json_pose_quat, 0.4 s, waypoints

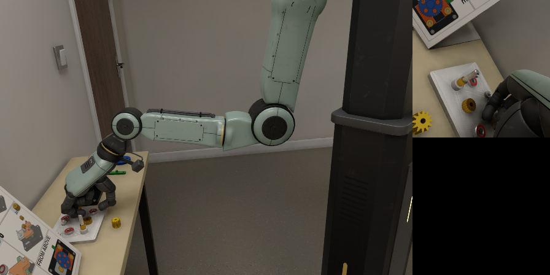R 422 406 850, 22 -7 -97, 27 96 -1, 16, tips 23 31 128, 23 81 131, 8 52 90, -13 48 80. Base. Camera -307 644 1313, 69 -62 -36, -68 -73 -6
{"arm": {"position": [0.422, 0.406, 0.850], "rotation": [0.116, 0.135, 0.984, -0.019], "gripper": 0.016, "thumb": [0.023, 0.031, 0.128], "index": [0.023, 0.081, 0.131], "middle": [0.008, 0.052, 0.090], "ring": [-0.013, 0.048, 0.080]}, "base": [0.000, 0.000, 0.000]}

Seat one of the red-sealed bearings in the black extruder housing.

{"arm": {"rotation": [0.120, 0.133, 0.984, -0.016], "gripper": 0.007, "thumb": [0.023, 0.036, 0.128], "index": [0.024, 0.073, 0.131]}, "base": [0.000, 0.000, 0.001]}
